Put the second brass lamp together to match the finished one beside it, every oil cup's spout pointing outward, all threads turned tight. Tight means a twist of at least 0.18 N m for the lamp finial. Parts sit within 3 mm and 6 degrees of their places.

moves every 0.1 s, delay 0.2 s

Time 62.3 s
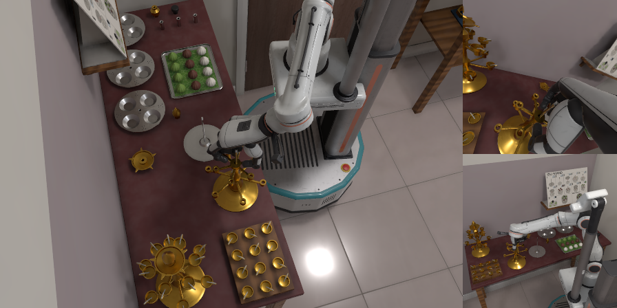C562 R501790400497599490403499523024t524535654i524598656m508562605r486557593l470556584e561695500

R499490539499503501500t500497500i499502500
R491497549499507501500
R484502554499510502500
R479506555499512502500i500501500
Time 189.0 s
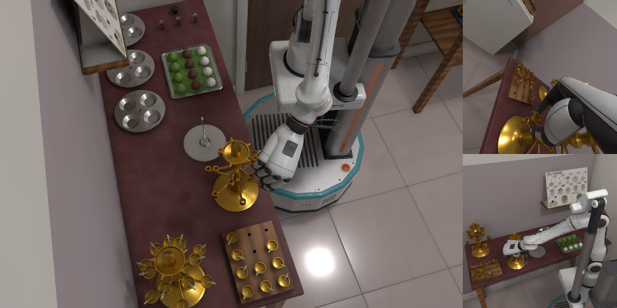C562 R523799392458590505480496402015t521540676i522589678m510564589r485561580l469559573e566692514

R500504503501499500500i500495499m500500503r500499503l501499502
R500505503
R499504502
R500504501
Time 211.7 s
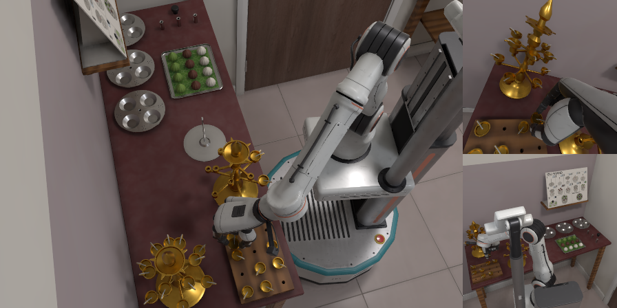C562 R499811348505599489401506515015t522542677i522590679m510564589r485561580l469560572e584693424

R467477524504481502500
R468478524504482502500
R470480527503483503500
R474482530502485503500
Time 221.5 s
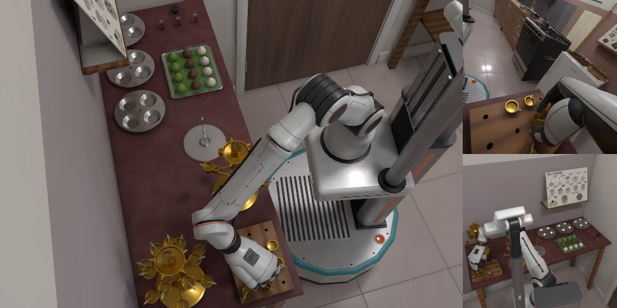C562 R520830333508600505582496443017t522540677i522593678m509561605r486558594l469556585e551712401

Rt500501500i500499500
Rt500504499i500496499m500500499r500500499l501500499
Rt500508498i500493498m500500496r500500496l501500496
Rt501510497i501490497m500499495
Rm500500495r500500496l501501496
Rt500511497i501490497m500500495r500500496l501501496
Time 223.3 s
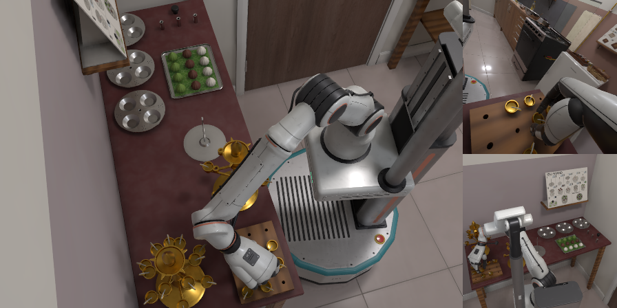C562 R520830333508600505582496443014t521542677i521591678m510563589r485561580l469559572e551712401

R501492501
R501489501
R500486502
R498482504
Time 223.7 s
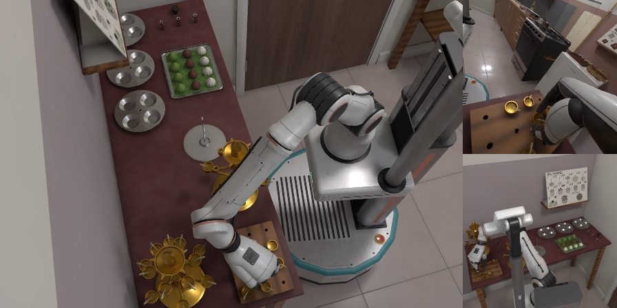C562 R520827333508600505582496443014t521542677i521591678m510564589r485561579l469559572e552711402

R493479509500501500500
R487477516
R480476523500502500500
R474476531501503500500
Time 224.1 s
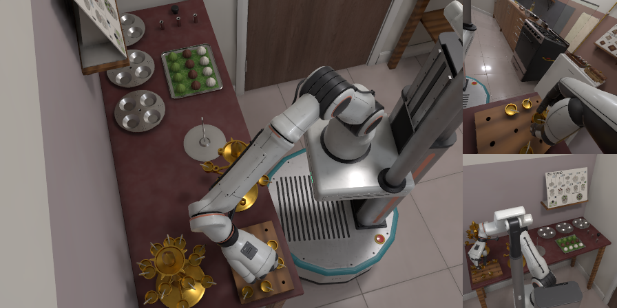C562 R518820336508600504582496442014t521542677i521591678m510564589r485561579l469559572e553709404

R472478537501505500500
R470479541500506500500
R470481544500507499500
R471481544501507499500
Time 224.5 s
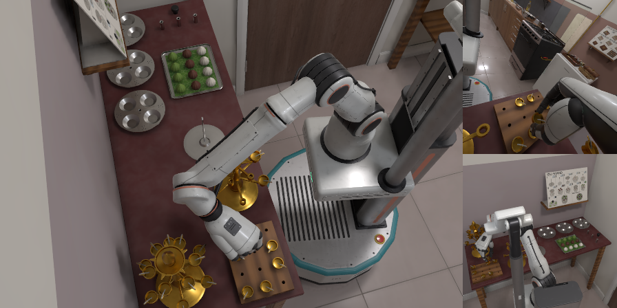C562 R505809351508600503577496437014t521542677i521591678m510564589r485561579l469559572e553705414

R472481544502508500500
R475482541502507500500
R479485539501506500500
R485488534501505500500
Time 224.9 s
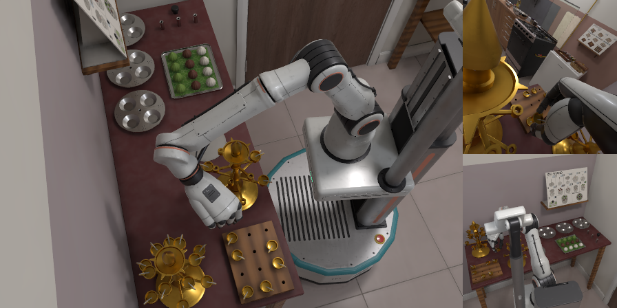C562 R493802367509600502571495429014t521542677i521591678m510564589r485561579l469559572e551704420

R490492529502504500500
R494497522502503501500
R497500514
R500501506
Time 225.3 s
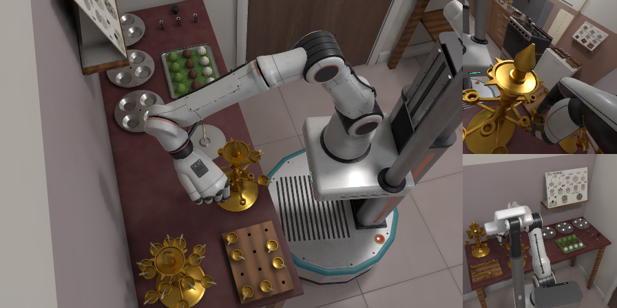C562 R487798381509600502565496424014t521542677i521591678m510564589r485561579l469559572e551704426

hold
hold
hold
R501500501
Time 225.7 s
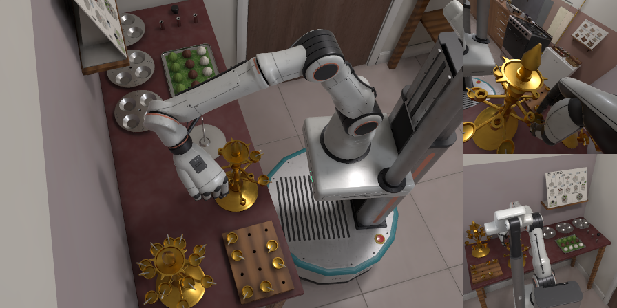C562 R486798383508600503565497424014t521542677i521591678m510564589r485561579l469559572e551704427

R501502501500500499500
R502504502
R502504502
R501503501
R501503501
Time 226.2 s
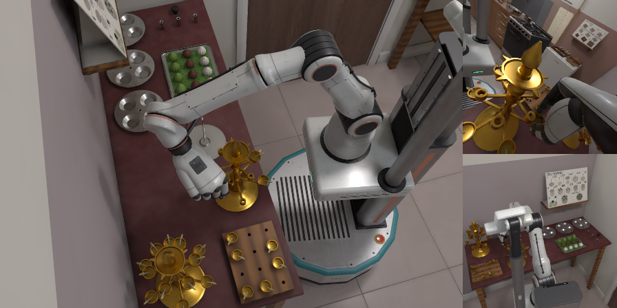C562 R486800383509600503565496424014t521542677i521591678m510564589r485561579l469559572e550704427

R501504501
R501504501
R501504501
R501504500
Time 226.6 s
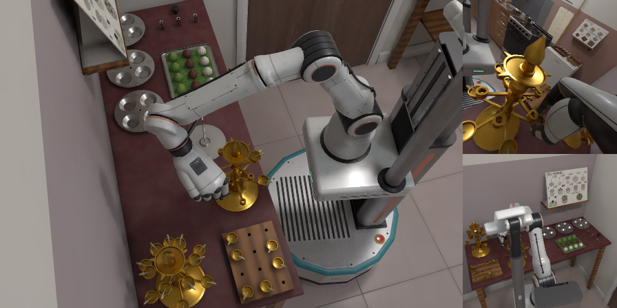C562 R486802383509600503565496424014t521542677i521591678m510564589r485561579l469559572e549704427

R501503500
R501501501
R501500501
hold
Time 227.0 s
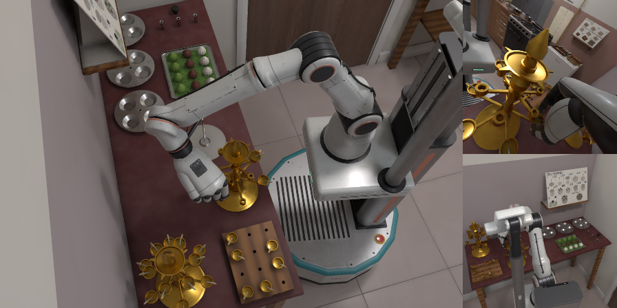C562 R486804383509600503565496424014t521542677i521591678m510564589r485561579l469559572e549705427

hold
Rt500506499i501494499
Rt500501500i500499500
R501499501t500499500i500501500
Rt500499500i500502500
Rt500498500i500502500
Rt500497500i500502500
Rt500496500i500504500m500500503r500499502l500499502
Ri500503500m500498510r500497509l500499505
Rm500499507r500499507l501498505
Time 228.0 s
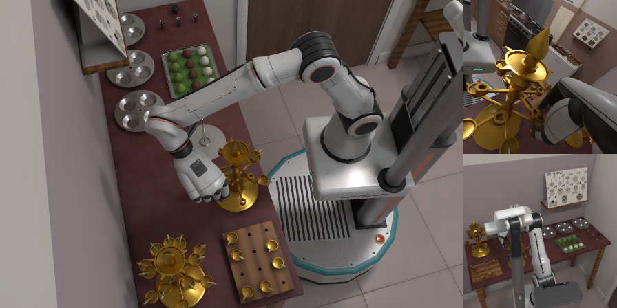C562 R486804383509600503565496424020t521538677i521594679m510564589r485561579l469559572e549705427

Ri500500499m500496507r500499504l501497508
Rm499498506r500500503l501498506
Rr500501504l500500504
R501497501r500501504l501500503
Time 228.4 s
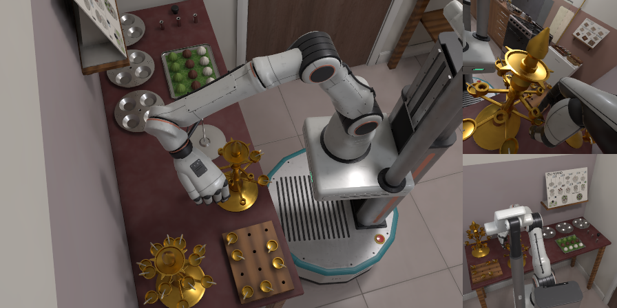C562 R486804383509600503565496424022t521536677i521597678m510561597r486559587l469557578e549705427

R501495501m500501503r500500503
R501490498i500499500
R501485493500499500500m500501502r500499502
R504484484500497500500m500502502
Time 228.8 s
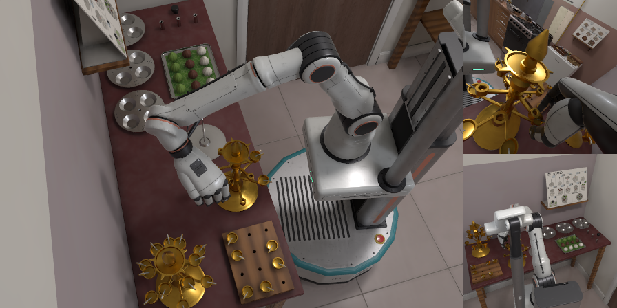C562 R486803383509600503565496424022t521536677i522597678m509560603r486559591l470556584e549704427

R512489474501495500500r500499501
R518498466501492500500r500499501
R522511461500490500500
R520525462500490500500
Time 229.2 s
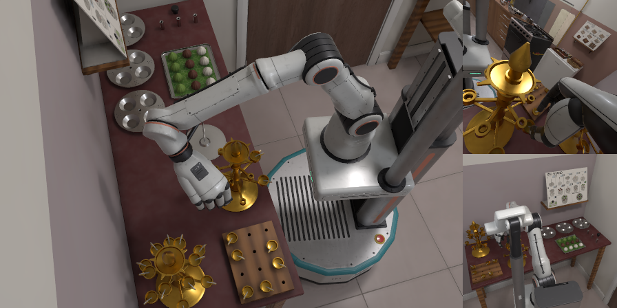C562 R489798374509600504569497428022t521536677i522597678m509562605r486558593l470556584e551704423

R518537469500491499500
R513540478499492500500
R509538487498495500500
R506532493498497501500
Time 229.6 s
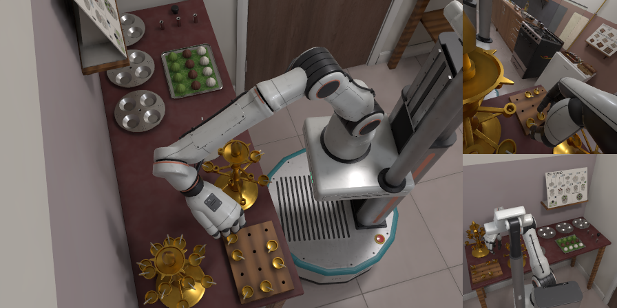C562 R497808361509599507578497438022t521536677i522597678m509562605r486557594l470556584e548708416

R503525497498498501500
R501515499
R501507501
hold
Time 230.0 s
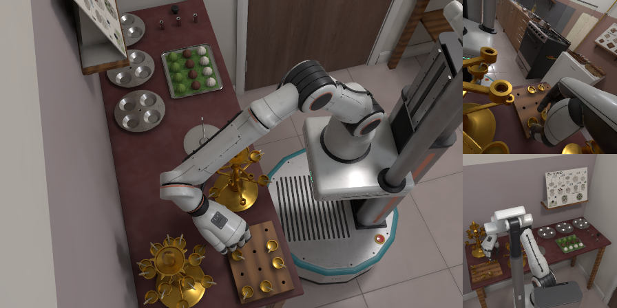C562 R499822356508599507582497443022t521536677i522597678m509562605r486557594l470556584e544712411

hold
hold
R500502501499500500500
R500506501
